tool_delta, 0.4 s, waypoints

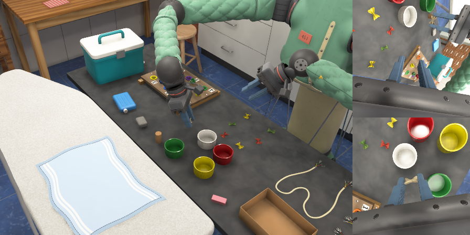R 55 766 896, 34 94 -9, -26 0 -96, 28. L 259 681 945, -68 71 19, -68 -71 19, 30. Camera 871, 1 64 77, 100 -1 0

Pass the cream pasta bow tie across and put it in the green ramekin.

R462558514500468500498 L500499498500500500500
